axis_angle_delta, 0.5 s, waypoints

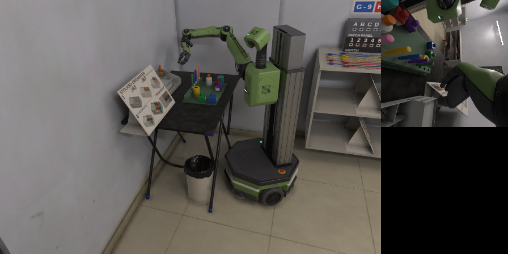R 484 -383 911, 65 27 -71, -35 94 3, 22, tips 15 28 125, 24 66 126, 6 65 125, -10 40 66. Base. Camera 759 1618 1628, -13 -84 -53, -98 19 -6

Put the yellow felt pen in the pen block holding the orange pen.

position: 0.0 -0.2 0.0; rotation: 0.40 -0.88 -0.26 0.1; gripper: 2.3; thumb: 0.0 0.0 0.0; middle: 0.0 0.1 0.0; ring: 0.0 0.0 0.0
base: 0.0 0.0 -9.2
